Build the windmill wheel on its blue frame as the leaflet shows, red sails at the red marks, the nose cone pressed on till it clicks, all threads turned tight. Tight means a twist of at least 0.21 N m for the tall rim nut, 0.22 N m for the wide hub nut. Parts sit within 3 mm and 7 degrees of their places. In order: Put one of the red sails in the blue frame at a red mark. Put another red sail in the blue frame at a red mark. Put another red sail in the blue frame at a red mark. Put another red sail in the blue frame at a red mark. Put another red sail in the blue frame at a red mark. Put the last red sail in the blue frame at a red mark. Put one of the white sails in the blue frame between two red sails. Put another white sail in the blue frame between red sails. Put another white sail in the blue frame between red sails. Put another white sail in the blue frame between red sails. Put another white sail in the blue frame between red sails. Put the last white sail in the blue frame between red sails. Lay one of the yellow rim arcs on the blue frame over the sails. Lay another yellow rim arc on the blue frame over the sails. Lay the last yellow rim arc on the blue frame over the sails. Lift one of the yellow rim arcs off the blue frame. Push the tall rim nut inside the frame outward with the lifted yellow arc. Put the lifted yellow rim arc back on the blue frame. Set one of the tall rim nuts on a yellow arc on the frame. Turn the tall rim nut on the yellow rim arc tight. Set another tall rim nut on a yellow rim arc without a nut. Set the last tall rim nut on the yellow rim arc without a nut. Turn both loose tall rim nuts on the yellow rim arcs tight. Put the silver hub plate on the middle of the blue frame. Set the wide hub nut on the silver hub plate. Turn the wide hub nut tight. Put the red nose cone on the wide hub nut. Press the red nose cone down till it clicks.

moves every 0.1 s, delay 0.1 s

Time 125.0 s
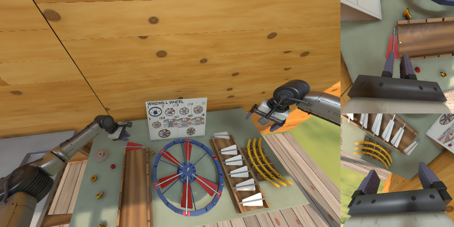C552 R605615326500600500423500564094e638555257 L434669332540591495489500401018e386609259 E497551

B515500517
hold
hold
hold
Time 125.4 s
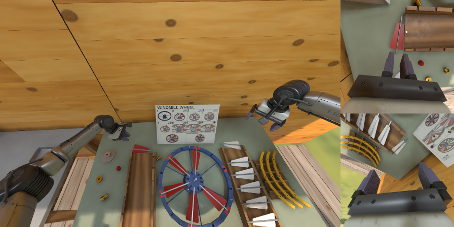C552 R605615326500600500423500564094e640555253 L434669332540591495489499401018e387609259 E497551

hold
hold
hold
hold
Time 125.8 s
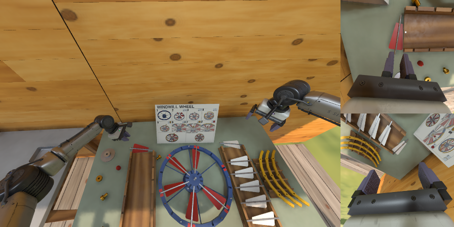C552 R605615326500600500423500564094e640555253 L434669332540591495489499401018e387609259 E497552

E492512
E476535
E459560
E453570
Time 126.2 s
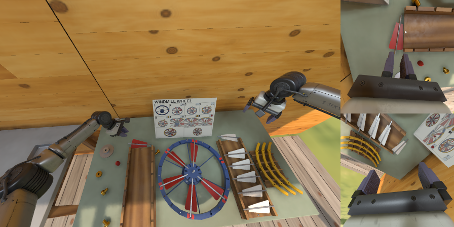C558 R598613334500600500418500558094e638553264 L427667329540591498496499400018e386607253 E493557

E462556
hold
hold
hold
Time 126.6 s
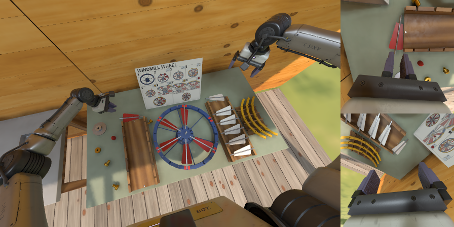C568 R584610349500600500412500547094e632550284 L415664322540591503509499400018e384604241 E485568

hold
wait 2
L499508500
L499518499
L498534498
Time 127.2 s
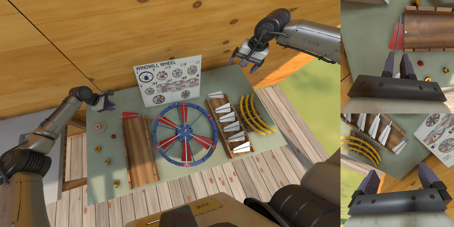C569 R584609349500600500412500547094e632550285 L414666321540591503509499400018e385605241 E485569

L497546499
L497552498
L497548499501499500500
L497536499
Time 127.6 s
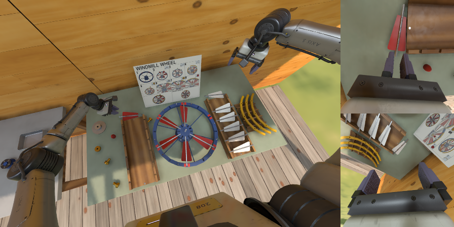C569 R584609349500600500412500547094e632550285 L413684321541591503509499400018e392614243 E485569

L498523499
L499510500
hold
hold
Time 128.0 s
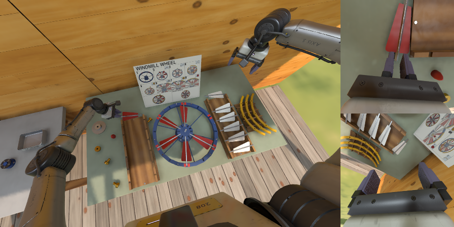C569 R584609349500600500412500547094e632550285 L412692320541591504510500400018e395616244 E485569

hold
L500503500
L500507499
L501512499
L501513499
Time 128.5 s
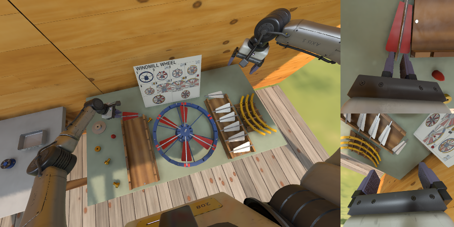C569 R584609349500600500412500547094e632550285 L412694320540591504510500400018e396618244 E485569

L502512499
L503509500
L503507500
L502504500
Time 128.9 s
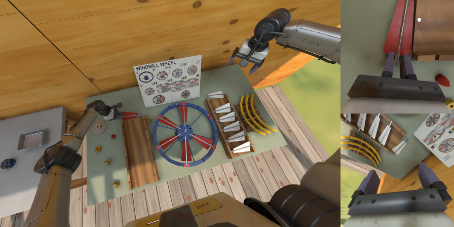C569 R584609349500600500412500547094e632550285 L413698320541591504510500400018e399619245 E485569

L501502500
hold
hold
hold
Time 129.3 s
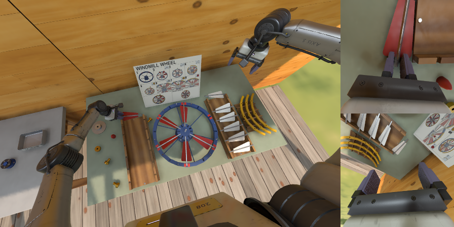C569 R584609349500600500412500547094e632550285 L414699320540591504510500400018e400620245 E485569

L499500500500500500482
hold
L500500500
hold
hold
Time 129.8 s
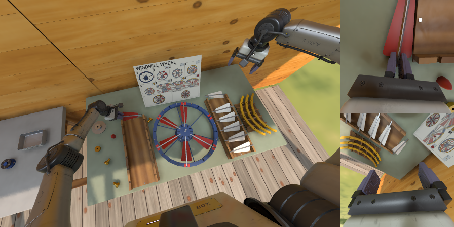C569 R584609349500600500412500547094e632550285 L414699320540591504510500400010e400620245 E485569

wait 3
L499498500
L498496500
L497493501
L496491502
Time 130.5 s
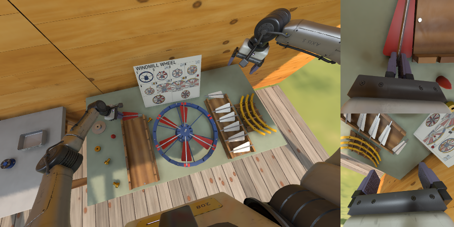C569 R584609349500600500412500547094e632550285 L413698320540591504510500400009e399619245 E485569

L496492504
L497494505
L496494503499498500500e497494503
L491493501499494500500e492493497
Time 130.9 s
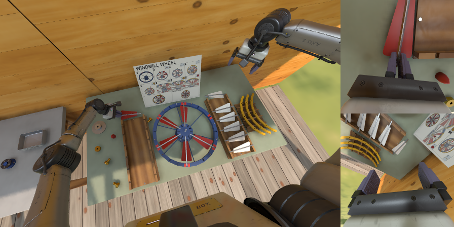C569 R584609349500600500412500547094e632550285 L412695322540591504510500401009e398617246 E485569

L476493499500485500500e485494489
L464496497500478499500
L464500496500478500500
L473502498500482500500
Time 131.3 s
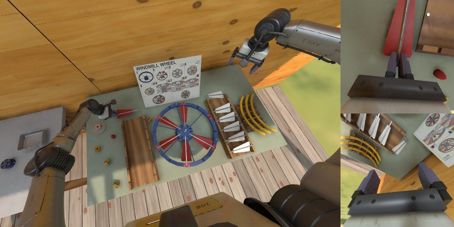C569 R584610349500600500412500547094e632550285 L401693321539591512532499405009e392616241 E485569

L486503500500490500500
hold
hold
hold
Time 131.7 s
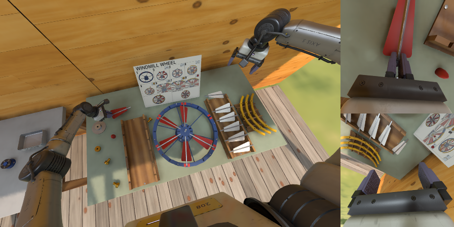C569 R584610349500600500412500547094e632550285 L396694321537591517544499410009e392616240 E485569

L500506500
L500512500
L501513500
L501509500
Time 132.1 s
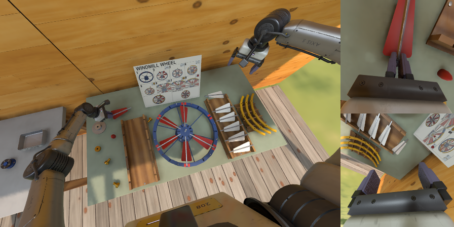C569 R584610349500600500412500547094e632550285 L396698321537591517543499410009e394618242 E485569

L500505500
hold
hold
hold
L500500500500500500510
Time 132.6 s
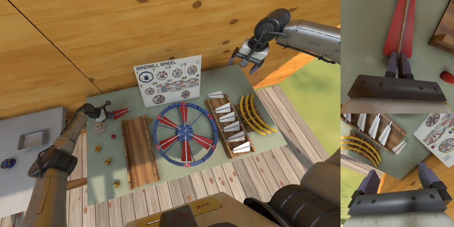C569 R584610349500600500412500547094e632550285 L396699321537591517544499410009e395618242 E485569

L500500500500500500508
hold
hold
hold
hold
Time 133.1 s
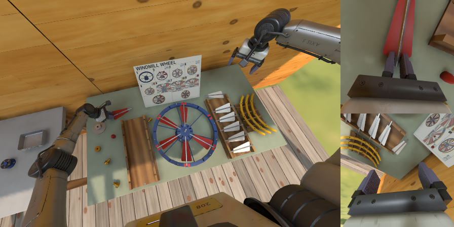C569 R584610349500600500412500547094e632550285 L396699321537591517544499410017e395618242 E485569

L500497499500501500500
L500493499499502500500
L500483496498509501500
L501471492496520502500
